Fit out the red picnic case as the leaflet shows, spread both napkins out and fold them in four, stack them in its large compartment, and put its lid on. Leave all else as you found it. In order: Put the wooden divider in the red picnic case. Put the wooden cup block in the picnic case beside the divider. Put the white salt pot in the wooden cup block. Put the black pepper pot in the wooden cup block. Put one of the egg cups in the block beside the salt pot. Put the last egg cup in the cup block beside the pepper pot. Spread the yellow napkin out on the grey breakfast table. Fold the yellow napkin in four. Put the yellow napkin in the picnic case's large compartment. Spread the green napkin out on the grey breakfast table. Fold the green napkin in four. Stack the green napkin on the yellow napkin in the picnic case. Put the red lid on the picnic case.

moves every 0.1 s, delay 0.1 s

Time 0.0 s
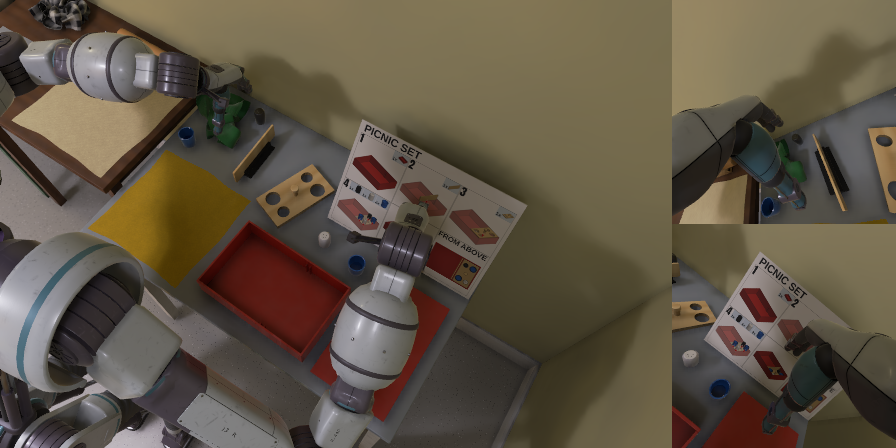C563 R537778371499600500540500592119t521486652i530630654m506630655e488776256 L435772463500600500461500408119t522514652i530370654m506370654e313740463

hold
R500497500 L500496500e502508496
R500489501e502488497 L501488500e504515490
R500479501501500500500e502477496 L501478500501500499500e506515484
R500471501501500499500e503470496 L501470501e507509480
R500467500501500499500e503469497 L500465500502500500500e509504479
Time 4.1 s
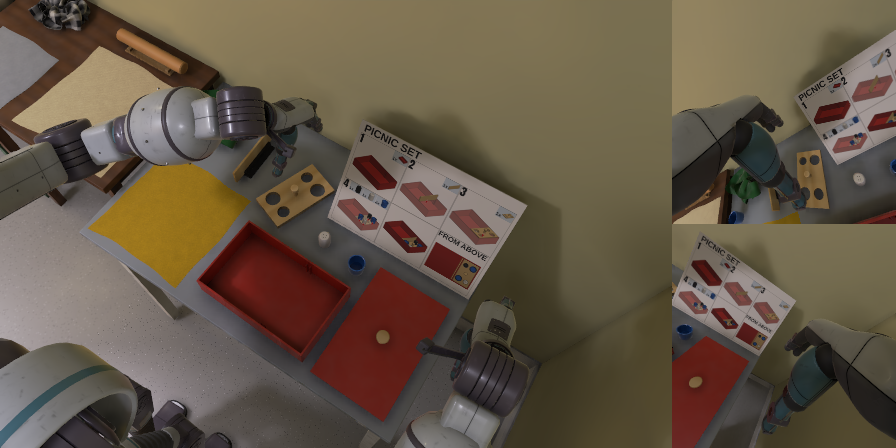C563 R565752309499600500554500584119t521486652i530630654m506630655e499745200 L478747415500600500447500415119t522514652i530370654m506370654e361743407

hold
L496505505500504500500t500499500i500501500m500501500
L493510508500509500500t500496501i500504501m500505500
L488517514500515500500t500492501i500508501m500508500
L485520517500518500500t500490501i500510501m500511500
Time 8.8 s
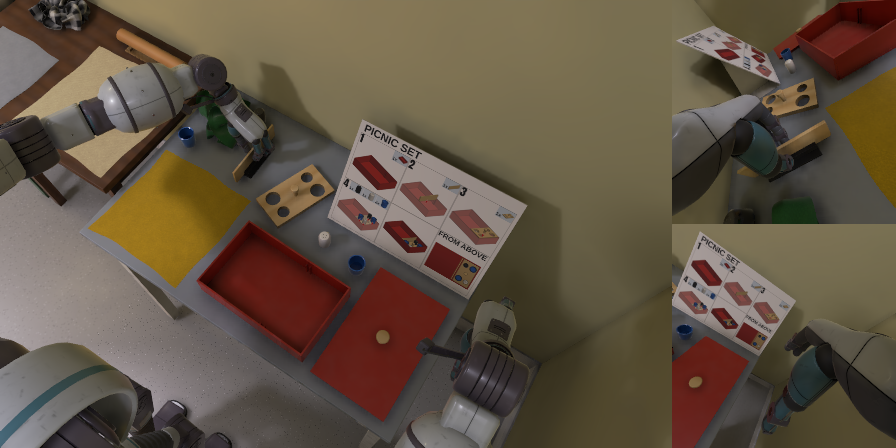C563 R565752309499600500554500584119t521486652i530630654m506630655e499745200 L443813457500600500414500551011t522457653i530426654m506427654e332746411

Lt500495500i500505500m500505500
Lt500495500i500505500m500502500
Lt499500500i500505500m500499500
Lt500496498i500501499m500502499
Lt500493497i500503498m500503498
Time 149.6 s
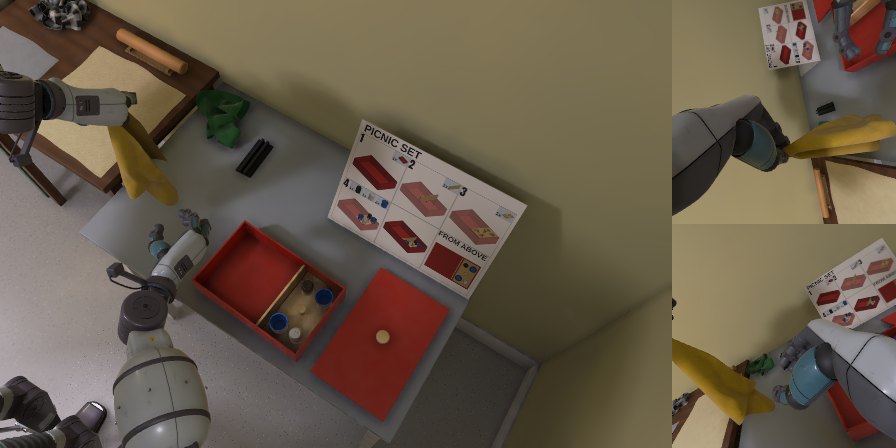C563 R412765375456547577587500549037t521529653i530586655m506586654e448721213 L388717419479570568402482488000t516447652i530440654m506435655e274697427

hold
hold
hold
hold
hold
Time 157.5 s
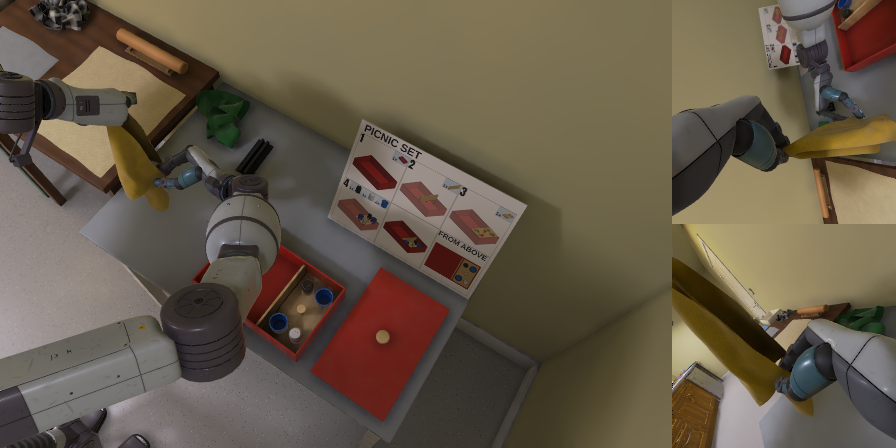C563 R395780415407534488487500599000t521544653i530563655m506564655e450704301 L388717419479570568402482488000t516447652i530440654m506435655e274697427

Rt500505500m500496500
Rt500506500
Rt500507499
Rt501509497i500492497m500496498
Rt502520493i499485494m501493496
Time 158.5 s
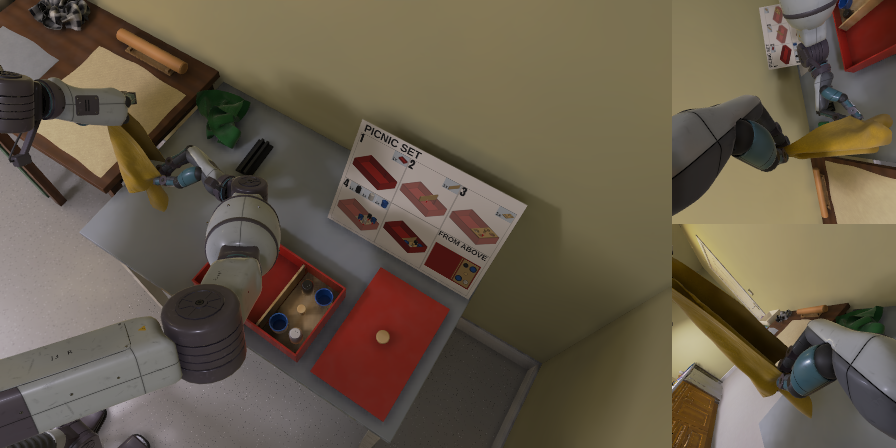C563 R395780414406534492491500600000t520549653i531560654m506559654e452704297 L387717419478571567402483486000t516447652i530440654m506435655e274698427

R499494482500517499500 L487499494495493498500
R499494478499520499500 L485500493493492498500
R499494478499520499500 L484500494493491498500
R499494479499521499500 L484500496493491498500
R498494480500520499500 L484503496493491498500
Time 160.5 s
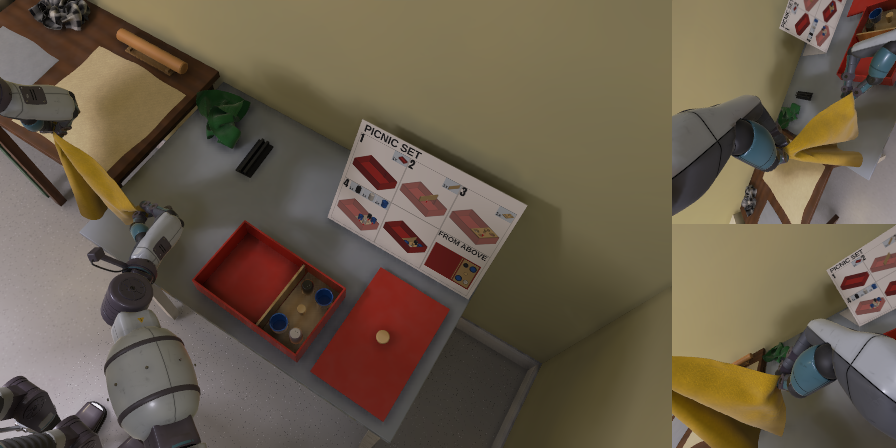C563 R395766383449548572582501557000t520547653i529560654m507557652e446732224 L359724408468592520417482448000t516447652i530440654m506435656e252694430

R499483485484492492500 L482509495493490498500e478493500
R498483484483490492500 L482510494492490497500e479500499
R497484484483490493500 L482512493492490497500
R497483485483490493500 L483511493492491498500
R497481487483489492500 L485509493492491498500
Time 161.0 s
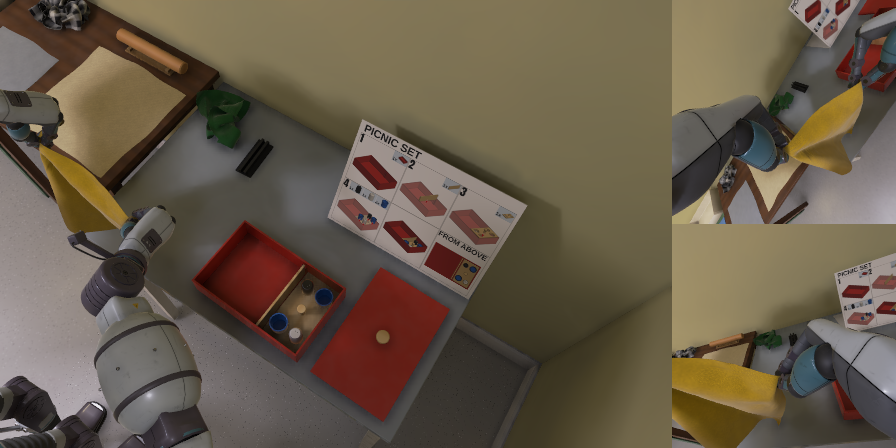C563 R395758375449571549574507567000t520548653i529560654m507557652e455713227 L350729404470595503425479437000t516447652i530440654m506435656e242695429

R495482487483489492500 L485511492492490498500
R494484487483489492500 L486512492492490497500
R493483488483489492500 L486510491492490497500
R492483489483490493500 L486510491492491498500
R491484489483490493500 L487510490492491498500
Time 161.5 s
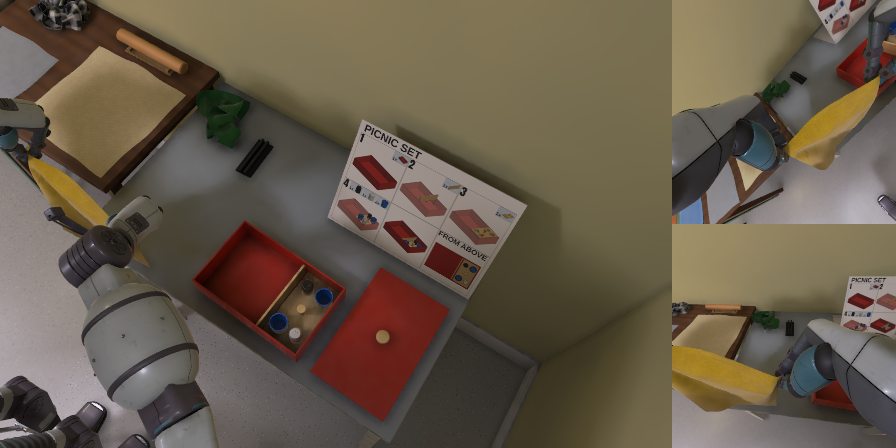C563 R392751367454587518563518575000t520548653i529560654m507557652e459704236 L343735399475596485435472429000t516447652i530440654m506435656e233700427

R492485490483490492500 L488510491492490498500
R491485490483489492500 L488510490492490498500
R490486491483490492500 L488510489492491498500
R490487491483490492500 L489509489493491497500
R491489493485491493500 L491507490494492497500
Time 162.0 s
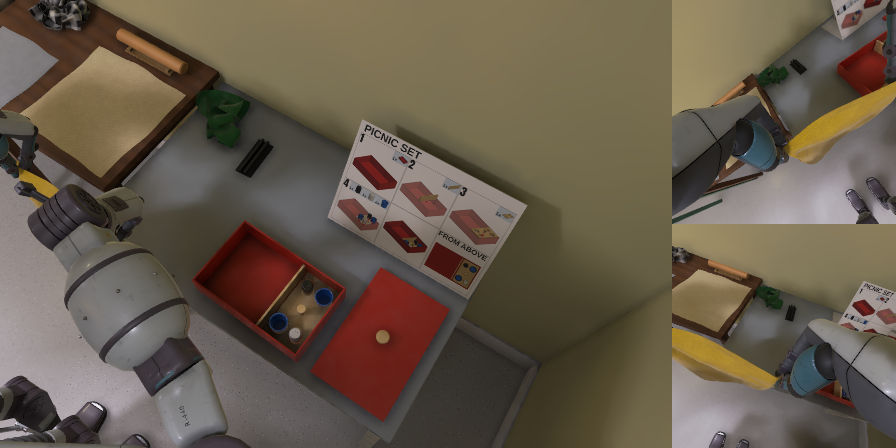C563 R389744360466593487554531578000t520548653i529560654m507558652e461700253 L338740393483594469446465424000t516447652i530440654m506435656e225705424

R493491494488493495500e501489532 L492506492495493498500
R495494496492495497500e500491522 L495503495496496499500
hold
hold
R500501500499500500500
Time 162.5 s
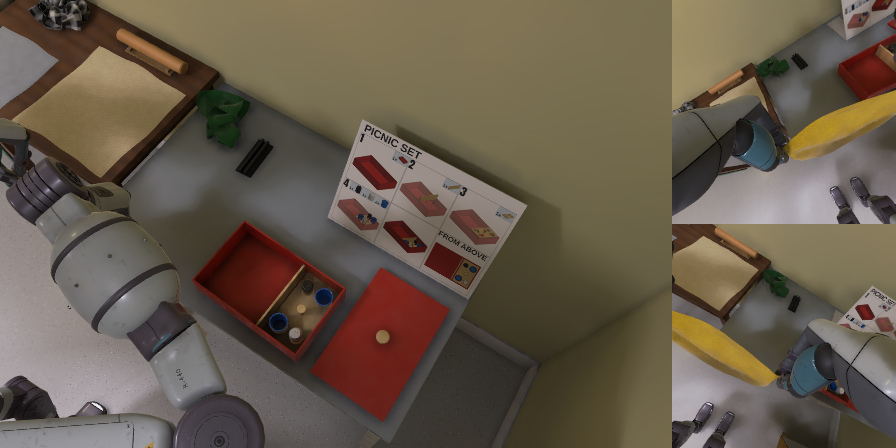C563 R387741357473592474550537578000t520548653i529560654m507558652e461698261 L336741390487592464450462422000t516447652i530440654m506435656e221706423

hold
hold
hold
hold
hold
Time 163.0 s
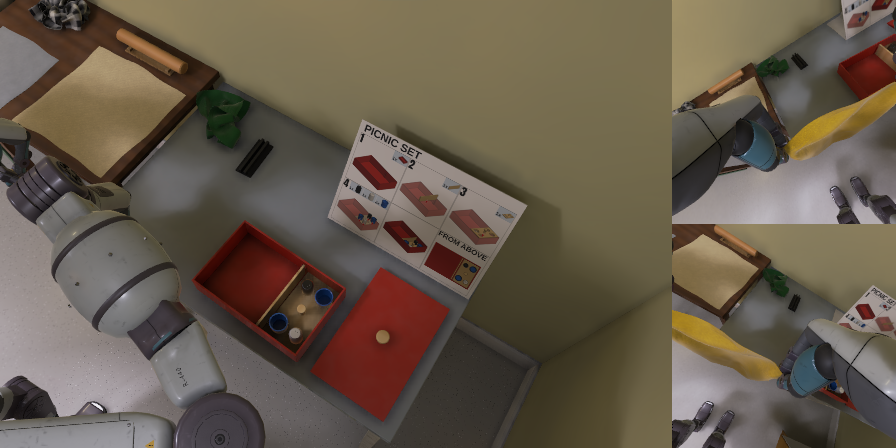C563 R387741357473592473550538578000t520548653i529560654m507558652e461698262 L336741390487592464450462422000t516447652i530440654m506435656e221706423

hold
hold
hold
hold
hold
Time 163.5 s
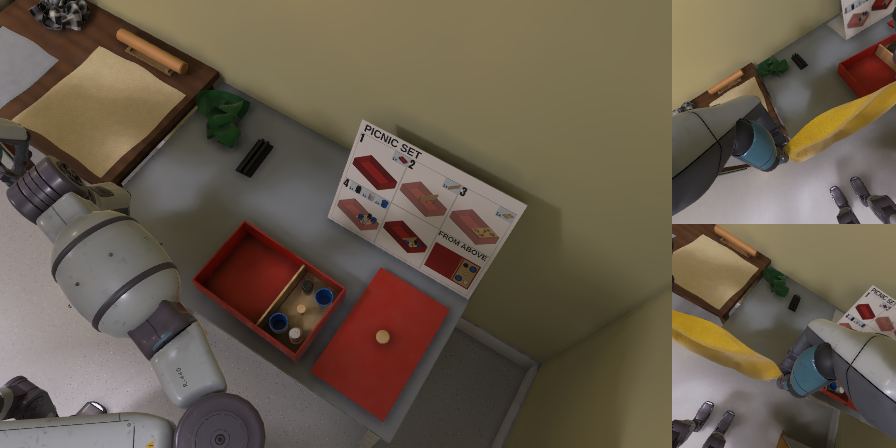C563 R387741357473592473550538578000t520548653i529560654m507558652e461698262 L336741390487592464450462422000t516447652i530440654m506435656e221706423

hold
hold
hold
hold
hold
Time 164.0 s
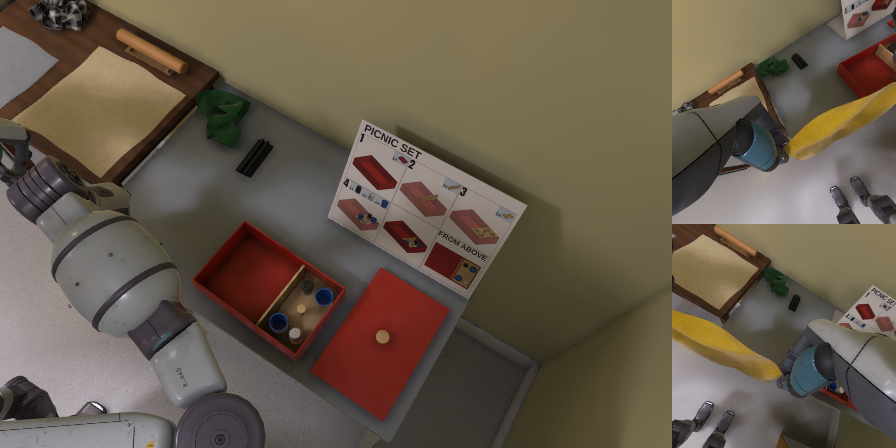C563 R387741357473592473550538578000t520548653i529560654m507558652e461698262 L336741390487592464450462422000t516447652i530440654m506435656e221706423

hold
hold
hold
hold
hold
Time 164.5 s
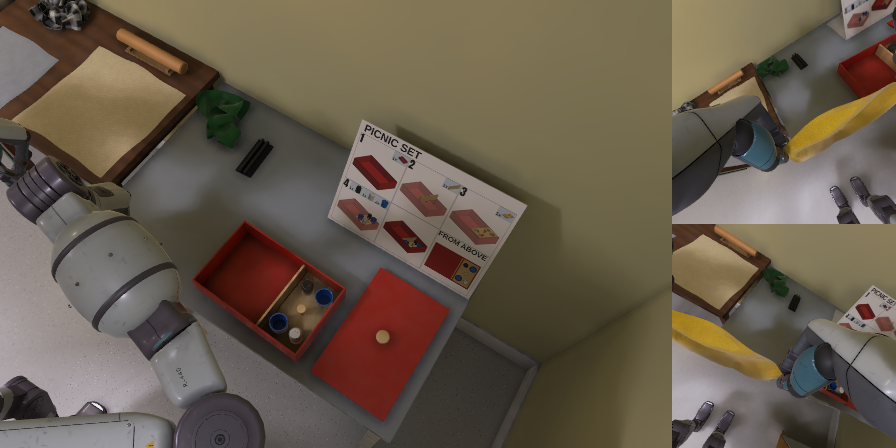C563 R387741357473592473550538578000t520548653i529560654m507558652e461698262 L336741390487592464450462422000t516447652i530440654m506435656e221706423

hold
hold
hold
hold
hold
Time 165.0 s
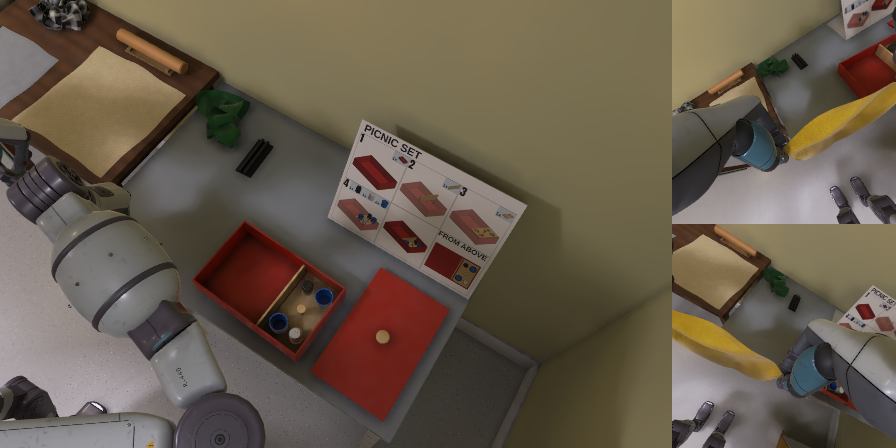C563 R387741357473592473550538578000t520548653i529560654m507558652e461698262 L336741390487592464450462422000t516447652i530440654m506435656e221706423

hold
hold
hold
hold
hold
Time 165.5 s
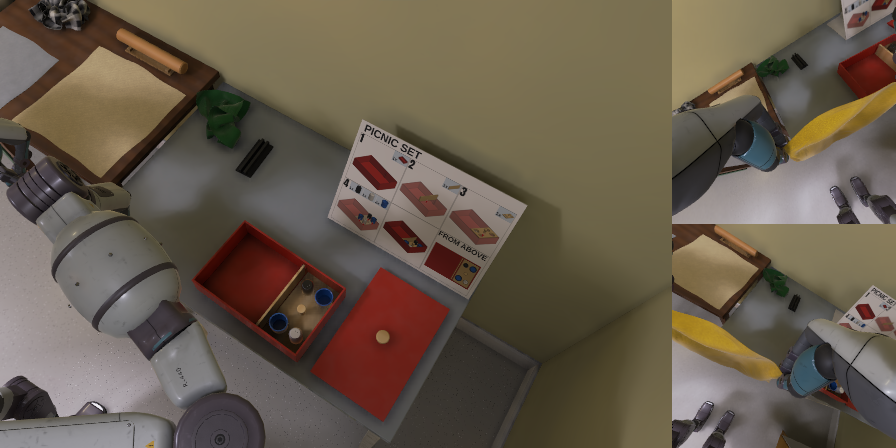C563 R387741357473592473550538578000t520548653i529560654m507558652e461698262 L336741390487592464450462422000t516447652i530440654m506435656e221706423

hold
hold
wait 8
R502512499 L501513499
R505526497 L503526497
R507543494499500501500 L504543495499499501500e500518495
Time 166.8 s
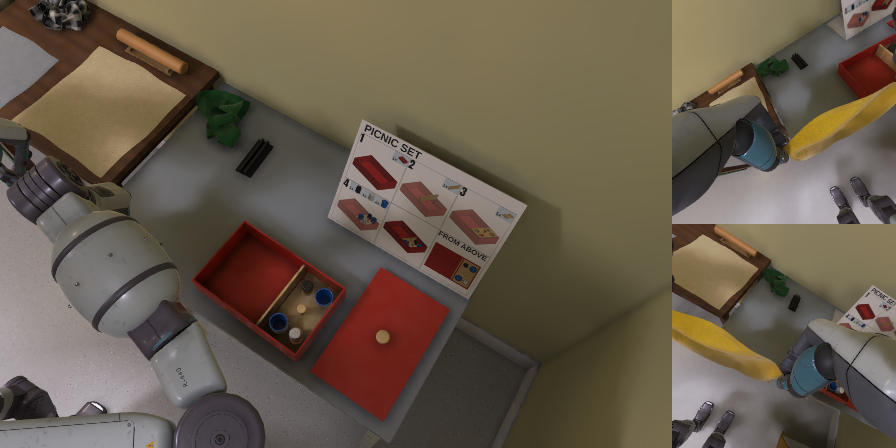C563 R387744357473592473550538578000t520548653i529560654m507558652e461700260 L336744390487592464450462422000t516447652i530440654m506435656e221709422

R509550493498500501500 L506550495498499501500e500520494
R511556495498500501500 L508555498
R512556500499500501500 L509556501499500500500
R515554508499500501500 L512555509499500500500
R517552516499500501500e495517504 L515553516499500501500
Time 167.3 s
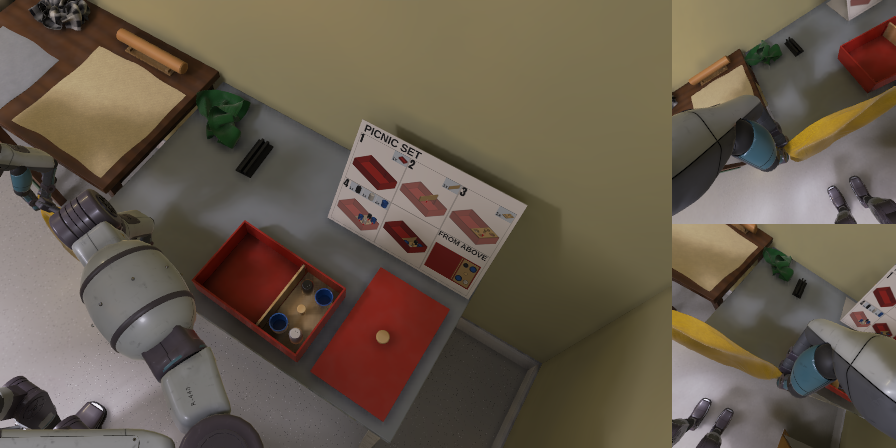C563 R392770355471591470549541577000t520548653i529561654m507558652e459709254 L339770389485591461451459423000t516447652i530440654m506435656e222720418

R519550524e495516512 L518550524499500501500
R520547529500500500500 L520547529499500500500
R521544532499500501500 L521544533
R522541535 L523541535499499500500e519512499
R525536539499500501500 L525537538499499500500e525509501
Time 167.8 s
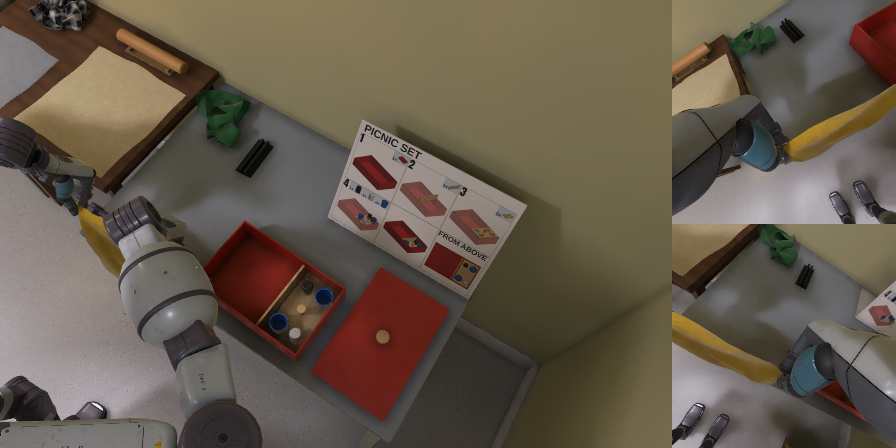C563 R401794368469589467548544576000t520548653i529561654m507558652e456718263 L348794402484590459451456424000t516447652i530440654m506435656e230729417

R527532541498500501500 L528533541498500501500
R529527544497501502500 L530527545497500501500
R530523547497501502500e489508541 L531523547497500502500
R531520548497500502500 L531520548497499502500
R529518546498500501500 L530518546498499501500
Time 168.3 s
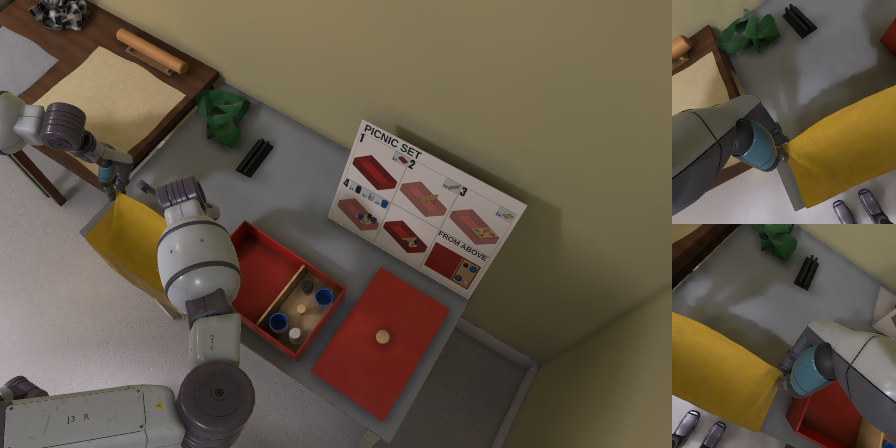C563 R415809389465586463547550573000t520549653i529561654m507558653e450724282 L362808423480586454453450427000t516447652i530440654m506435656e248732418

R524515537498500501500 L525515538498499501500
R517510527 L518511527499500501500e529499500
R509504515500500500500 L511504515
R503501506 L504500506
hold
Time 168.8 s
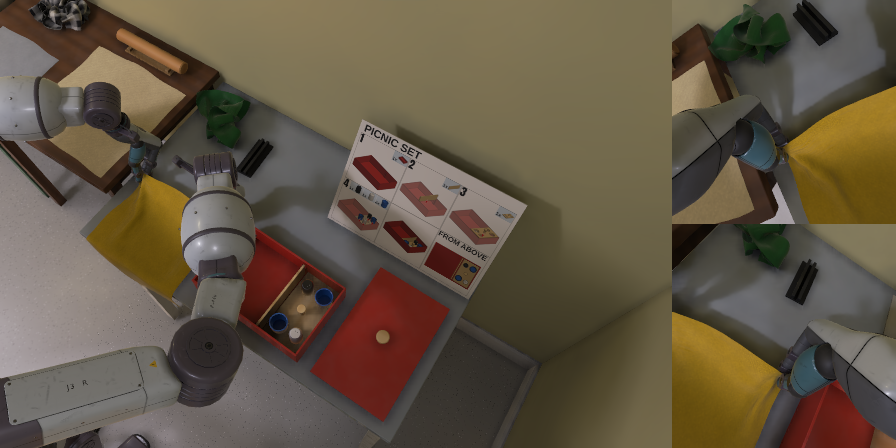C563 R424814403464584460545554571000t520549653i529561654m507558653e445726294 L371814437478584450454446429000t516447652i530440654m506435656e260733417

hold
R500499500
hold
hold
R501499501
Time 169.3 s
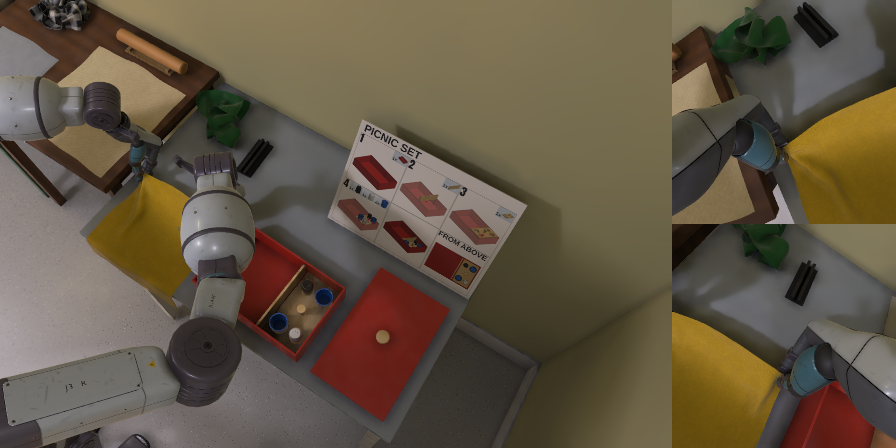C563 R424814403464584460546553572000t520549653i529561654m507558653e445727294 L371814437479584451454447429000t516447652i530440654m506435656e260733417

hold
hold
hold
hold
hold
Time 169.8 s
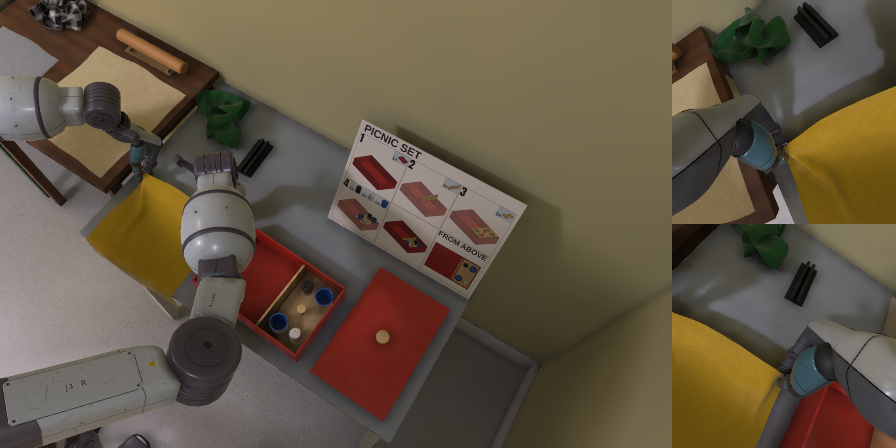C563 R424814403464585460546553572000t520549653i529561654m507558653e445726294 L371814437479584451454447429000t516447652i530440654m506435656e260733417

hold
hold
hold
hold
hold
